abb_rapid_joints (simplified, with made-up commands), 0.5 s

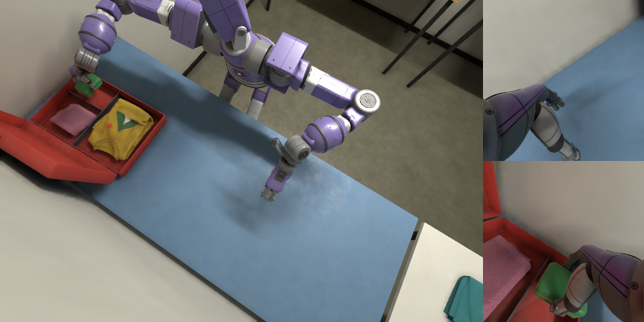R joints 60 92 -41 103 53 -87 110, 406 -577 901, 7 1 -100, -3 -100 -1, 60, tips 15 8 125, 22 84 125, 4 84 126, -13 84 121. L joints 107 96 -82 130 64 -56 42, 430 351 928, -1 0 -100, -100 1 1, 84, tips 15 3 124, 21 -97 126, 4 -96 125, -13 -97 122. Torso joints 383. Base. Camera 725 295 1899, -32 -9 -94, -47 88 8
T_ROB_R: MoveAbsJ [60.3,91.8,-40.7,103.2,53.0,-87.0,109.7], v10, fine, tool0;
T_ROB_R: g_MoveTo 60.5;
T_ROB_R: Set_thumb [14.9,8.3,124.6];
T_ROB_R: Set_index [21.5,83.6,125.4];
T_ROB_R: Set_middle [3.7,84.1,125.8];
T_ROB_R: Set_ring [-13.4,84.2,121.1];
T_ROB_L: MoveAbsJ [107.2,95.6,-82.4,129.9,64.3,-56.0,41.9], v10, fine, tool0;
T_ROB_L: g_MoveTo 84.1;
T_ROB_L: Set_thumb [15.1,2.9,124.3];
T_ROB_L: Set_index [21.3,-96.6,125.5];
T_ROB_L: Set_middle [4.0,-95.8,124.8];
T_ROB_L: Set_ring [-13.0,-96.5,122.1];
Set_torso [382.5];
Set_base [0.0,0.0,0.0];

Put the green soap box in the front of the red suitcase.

T_ROB_R: MoveAbsJ [59.4,90.9,-41.4,102.3,51.9,-85.8,110.4], v30, fine, tool0;
T_ROB_R: g_MoveTo 45.7;
T_ROB_R: Set_thumb [15.9,29.3,122.6];
T_ROB_R: Set_index [20.6,71.3,124.4];
T_ROB_R: Set_middle [3.9,78.0,125.1];
T_ROB_R: Set_ring [-12.4,80.2,121.1];
T_ROB_L: Set_thumb [15.2,3.5,124.2];
T_ROB_L: Set_index [21.3,-97.1,125.4];
T_ROB_L: Set_middle [4.0,-96.5,124.8];
T_ROB_L: Set_ring [-13.0,-96.7,122.1];
Set_base [-0.1,0.0,0.0];
